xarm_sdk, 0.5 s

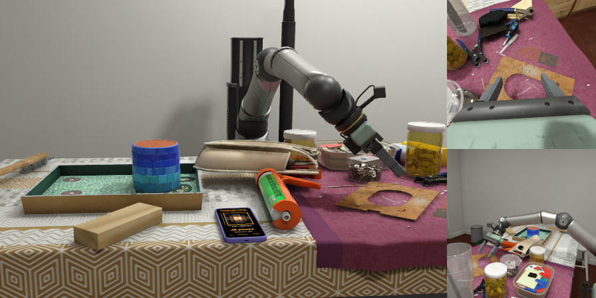R 752 203 837, 17 69 -70, 97 -25 0, 82. Base. Camera 1712 -269 1070, -98 10 -19, 10 100 0
arm.set_servo_cartesian([751.6, 203.0, 836.7, -179.9, -45.4, 75.7])
arm.set_gripper_position(634)
base.move(0.0, 0.0, 0.0)

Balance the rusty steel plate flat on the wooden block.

arm.set_servo_cartesian([755.2, 204.8, 807.0, -180.1, -45.5, 75.8])
base.move(0.1, -0.1, 0.0)
